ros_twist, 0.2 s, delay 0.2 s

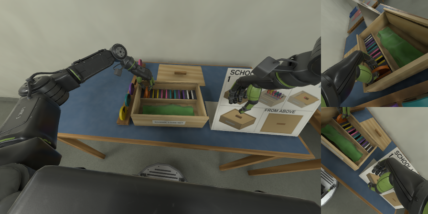R 344 -231 226, -21 -6 -98, 95 20 -22, 34, tips 15 23 124, 21 71 125, 4 71 125, -13 72 122, -28 74 109. L 537 138 84, 1 -2 -100, -7 100 -2, 8, tips 15 -37 123, 23 -60 125, 6 -60 125, -10 -43 56, -22 -42 51. Base. Camera 94 8 520, 59 6 -81, 11 -99 0

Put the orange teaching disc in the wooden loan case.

right_twist: {linear: {x: 0.000, y: 0.000, z: 0.000}, angular: {x: 0.00, y: 0.00, z: 0.00}}
right_gripper: {position: 0.034}
right_thumb: {thumb_x: 0.000, thumb_y: 0.000, thumb_z: 0.000}
right_index: {index_x: 0.000, index_y: 0.000, index_z: 0.000}
right_middle: {middle_x: 0.000, middle_y: 0.000, middle_z: 0.000}
right_ring: {ring_x: 0.000, ring_y: 0.000, ring_z: 0.000}
right_little: {little_x: 0.000, little_y: 0.000, little_z: 0.000}
left_twist: {linear: {x: 0.001, y: -0.001, z: 0.005}, angular: {x: 0.00, y: 0.00, z: 0.00}}
left_gripper: {position: 0.011}
left_thumb: {thumb_x: 0.000, thumb_y: 0.000, thumb_z: 0.000}
left_index: {index_x: 0.000, index_y: 0.000, index_z: 0.000}
left_middle: {middle_x: 0.000, middle_y: 0.000, middle_z: 0.000}
left_ring: {ring_x: 0.000, ring_y: 0.000, ring_z: 0.000}
left_little: {little_x: 0.000, little_y: 0.000, little_z: 0.000}
cmd_vel: {linear: {x: 0.000, y: 0.000}, angular: {z: 0.00}}
